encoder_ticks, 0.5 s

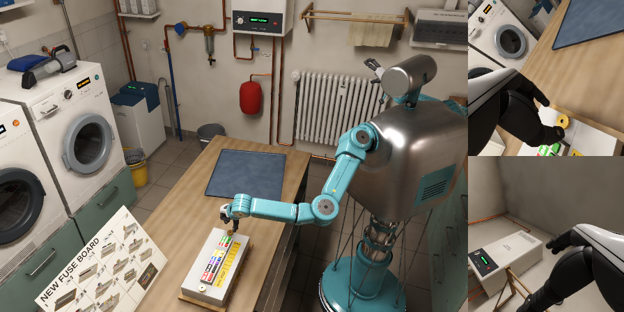R joints 38 61 -35 135 -29 -50 63, 529 -257 1294, 97 -11 -22, 25 32 91, 96, tips 15 -12 123, 21 106 124, 4 106 125. L joints -47 45 73 76 87 -68 -47, 137 727 973, 0 0 -100, -97 -23 0, 25, tips 15 -19 124, 15 -75 125, 7 -43 74. Torso joints 388. Base. Camera -770 1082 2014, 75 -32 -58, -41 -91 -3
2477,2746,1653,3588,1717,1483,2765,96,15,-12,123,21,106,124,4,106,125,1514,2556,2880,2916,3039,1269,1513,25,15,-19,124,15,-75,125,7,-43,74,388,0,0,2048

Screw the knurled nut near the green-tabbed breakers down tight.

2476,2745,1653,3587,1715,1484,2765,96,15,-12,123,21,106,124,4,106,125,1492,2580,2993,2964,3019,1164,1578,26,15,-19,124,15,-75,125,7,-43,75,388,0,0,2048
